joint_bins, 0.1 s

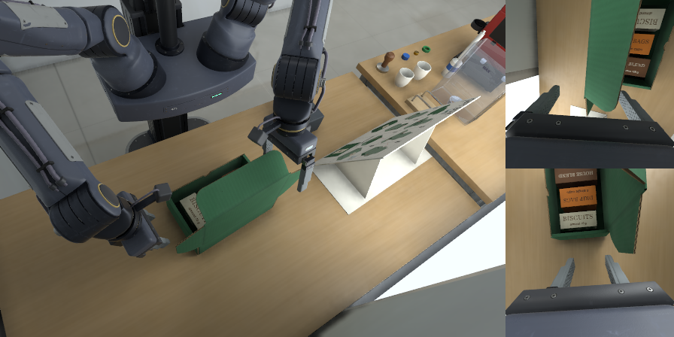R joints 35 42 37 80 -26 68 -90, 525 -268 169, -3 35 -94, 100 9 0, 54. L joints -19 41 13 83 -39 58 -39, 550 26 239, 26 -1 -97, -96 -9 -26, 106. Torso joints 508. Base. Camera 766 -285 817, -37 37 -85, 51 85 15

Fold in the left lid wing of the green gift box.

123 135 128 111 130 137 126 126 140 124 131 129 135 131 114 154 128 128 128 128
